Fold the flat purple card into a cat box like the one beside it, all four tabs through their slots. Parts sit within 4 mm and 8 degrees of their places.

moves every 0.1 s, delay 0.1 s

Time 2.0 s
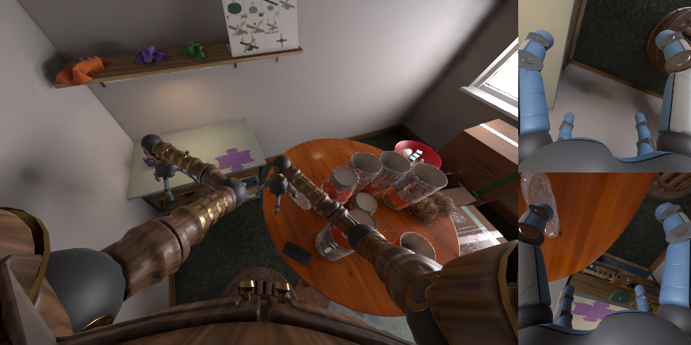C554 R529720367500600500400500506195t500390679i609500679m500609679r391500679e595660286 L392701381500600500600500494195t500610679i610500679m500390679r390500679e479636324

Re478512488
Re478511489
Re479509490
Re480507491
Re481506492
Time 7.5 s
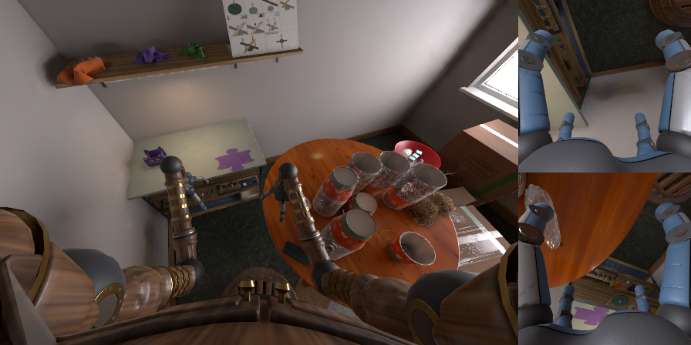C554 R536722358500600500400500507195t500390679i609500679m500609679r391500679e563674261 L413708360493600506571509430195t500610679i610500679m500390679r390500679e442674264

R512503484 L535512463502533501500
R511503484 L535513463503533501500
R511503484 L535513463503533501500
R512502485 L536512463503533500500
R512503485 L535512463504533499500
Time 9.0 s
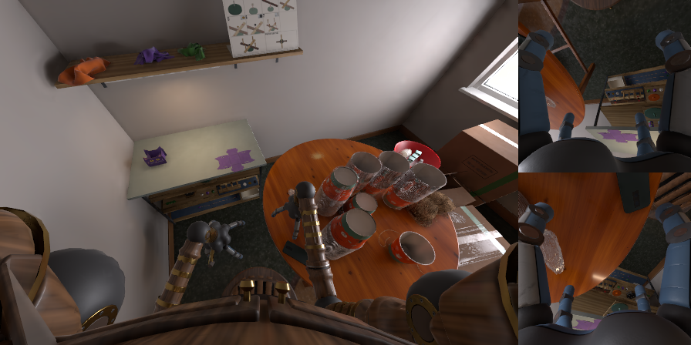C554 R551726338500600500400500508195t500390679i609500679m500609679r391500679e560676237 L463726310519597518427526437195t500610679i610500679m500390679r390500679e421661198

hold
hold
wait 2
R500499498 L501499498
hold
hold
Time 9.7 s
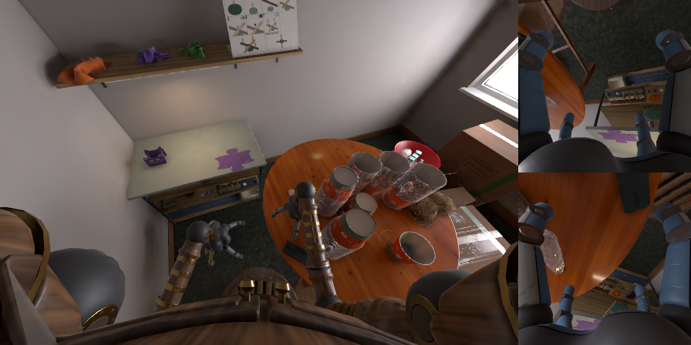C554 R551726338500600500400500508195t500390679i609500679m500609679r391500679e560676236 L463726310520596517428526436195t500610679i610500679m500390679r390500679e421661197

hold
B501500501
B506501502
B512503504
B518505507
B524507510
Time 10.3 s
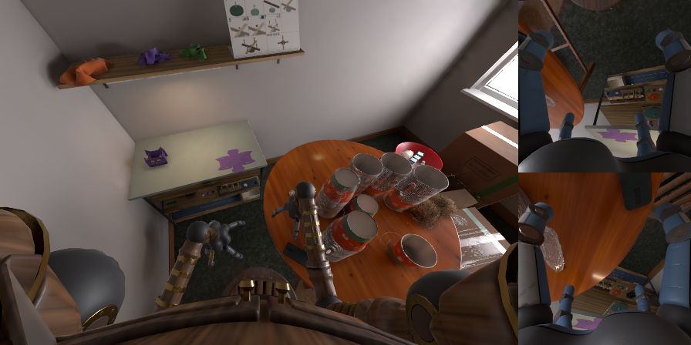C554 R551726339500600500400500508195t500390679i609500679m500609679r391500679e560676237 L463726310520596518428526436195t500610679i610500679m500390679r390500679e420661199

B530508512
B536509514
B540511516
B544512518
B548513520
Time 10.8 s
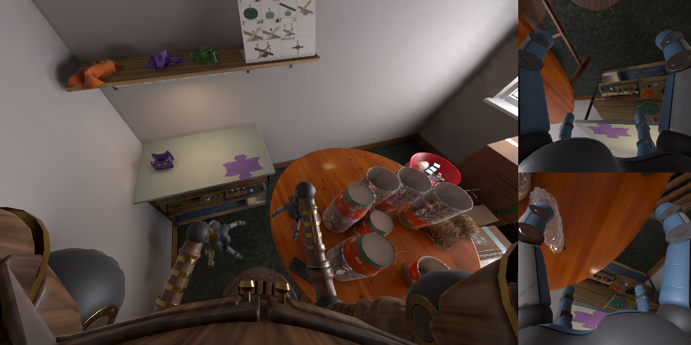C554 R551726338500600500400500508195t500390679i609500679m500609679r391500679e560676237 L463726310520596517428526436195t500610679i610500679m500390679r390500679e420661198

B552514521
B556516522
B558516523
B559516524
B560517524
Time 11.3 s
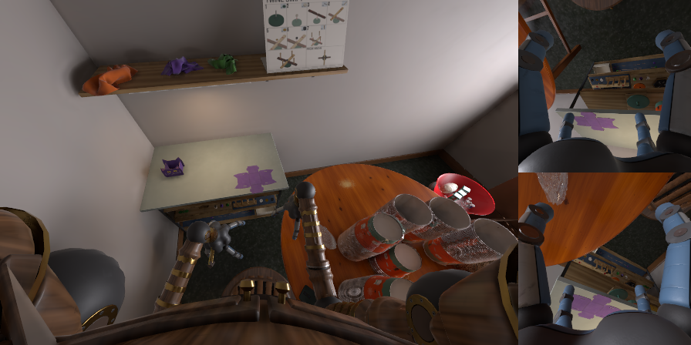C554 R551726338500600500400500508195t500390679i609500679m500609679r391500679e561676232 L463726310520596517428526436195t500610679i610500679m500390679r390500679e421661195

B561517524
B561517525
B561517525
B560516524
B557515523
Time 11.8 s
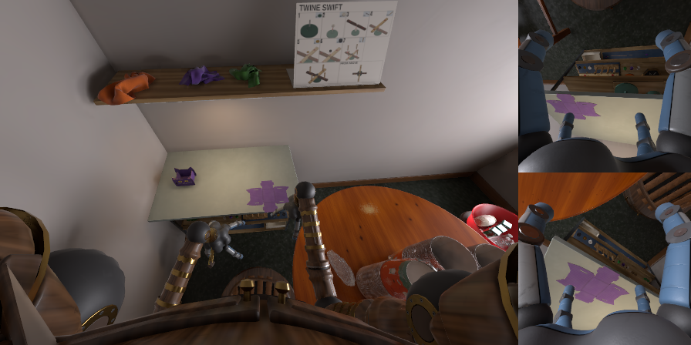C554 R551726338500600500400500508195t500390679i609500679m500609679r391500679e560676236 L463726309520596517428526436195t500610679i610500679m500390679r390500679e421661197

B554515522
L500499498 B551515520
B548513519
B543512518
B539510516
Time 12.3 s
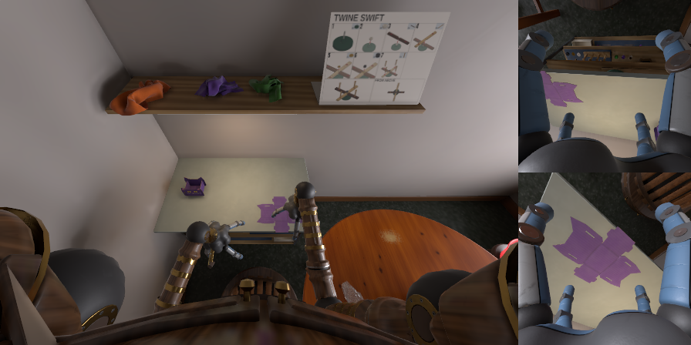C554 R551726337500600500400500508195t500390679i609500679m500609679r391500679e561676235 L463726309520596517428526436195t500610679i610500679m500390679r390500679e421661196

B534509513
B529507511
B523506509
B516505507
B510503504
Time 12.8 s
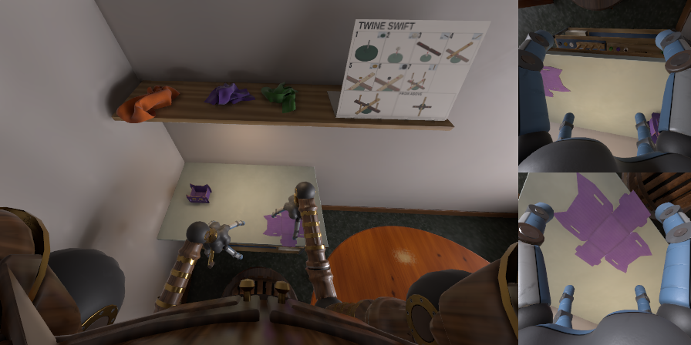C554 R551726337500600500400500508195t500390679i609500679m500609679r391500679e560676235 L463726309520597517428526436195t500610679i610500679m500390679r390500679e421661196

hold
hold
hold
hold
hold
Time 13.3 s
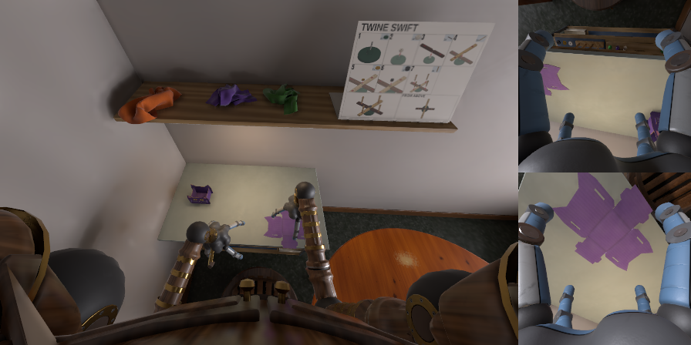C554 R551726338500600500400500508195t500390679i609500679m500609679r391500679e560676236 L463726310520596517428526436195t500610679i610500679m500390679r390500679e420661197

hold
hold
hold
hold
hold
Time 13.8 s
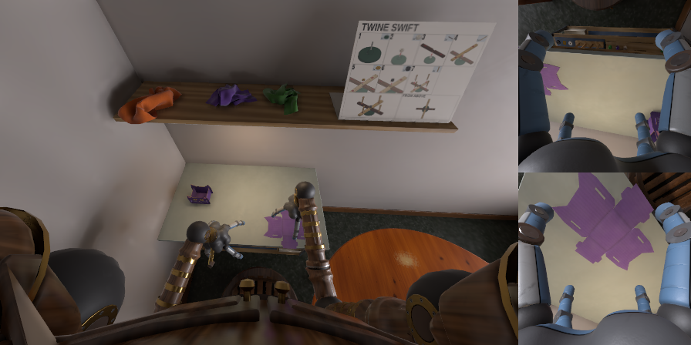C554 R551726338500600500400500508195t500390679i609500679m500609679r391500679e560676236 L463726309520596517428526436195t500610679i610500679m500390679r390500679e421661197

R499514497 L499499499
R497529494 L498500498
R496539492 L498500498
R496543492 L498499498
R496547493 L497499497
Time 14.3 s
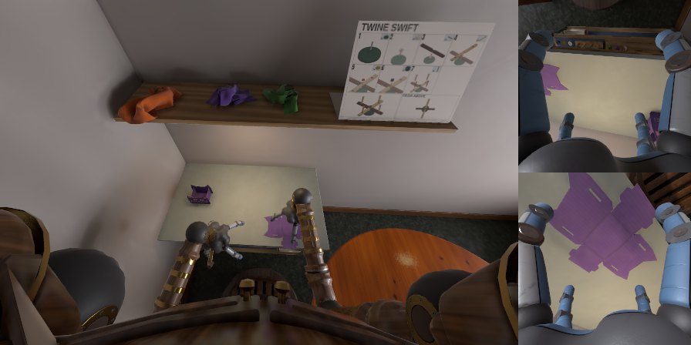C554 R550739336500600500400500508195t500390679i609500679m500609679r391500679e560676233 L462726309520596517428526436195t500610679i610500679m500390679r390500679e421661197

R497545495 L497500497
R499533497 L498500498500499500500
R500519498
R501508499
hold
